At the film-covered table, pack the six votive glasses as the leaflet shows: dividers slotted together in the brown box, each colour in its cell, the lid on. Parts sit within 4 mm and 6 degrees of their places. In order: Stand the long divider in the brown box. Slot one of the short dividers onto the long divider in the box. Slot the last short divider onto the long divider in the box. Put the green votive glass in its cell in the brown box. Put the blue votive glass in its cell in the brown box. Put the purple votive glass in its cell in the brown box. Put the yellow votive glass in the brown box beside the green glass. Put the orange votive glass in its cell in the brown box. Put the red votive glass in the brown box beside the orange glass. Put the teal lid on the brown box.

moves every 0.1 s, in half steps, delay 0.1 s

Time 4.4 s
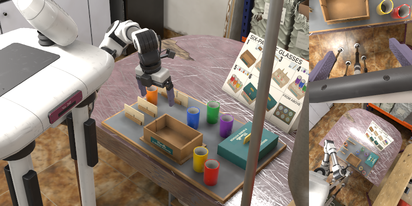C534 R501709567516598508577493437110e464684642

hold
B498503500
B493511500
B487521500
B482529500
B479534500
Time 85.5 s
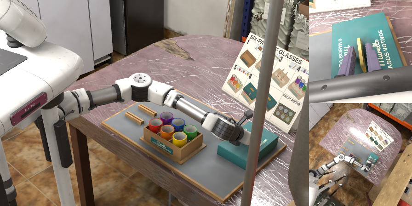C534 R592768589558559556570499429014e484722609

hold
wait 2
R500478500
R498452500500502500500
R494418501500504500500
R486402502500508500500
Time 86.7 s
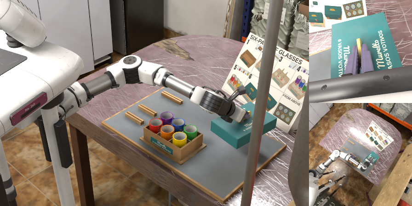C534 R584742590568558544555499417005e474709623

R436498507498540500500e419496581
R436500507498542500500e416502576
R436502507498542500500e414504568
R436502507500542500500
R434502505500540500500
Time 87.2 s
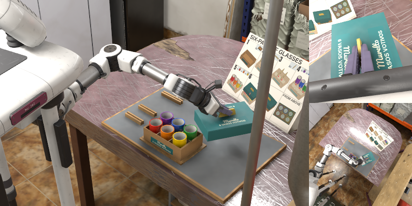C534 R568741592579559519523500403005e454708642

R434502505500540502500
R434502505500540502500
R434500507500542500500
R434500507498542500500
R432502508498542500500
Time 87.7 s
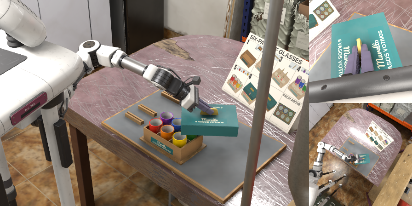C534 R551741594580559491488501401005e432709654

R432502506500540502500
R432500506500540500500
R432500506500542500500
R430502506500542500500
R430506506500542500500
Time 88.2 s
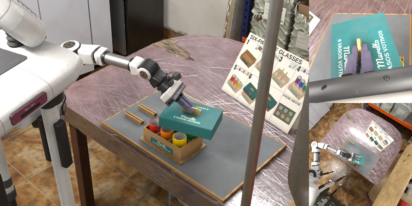C534 R534741596572559464455501411005e411713659

R434518505500538500500
R442530504498534500500
R460538503500524502500
R480538501500512502500
R494526501500504502500
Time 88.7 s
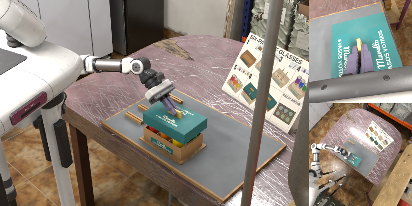C534 R519746598559559445431501428005e400729660

hold
hold
R500500500
hold
R500506500
R500514500
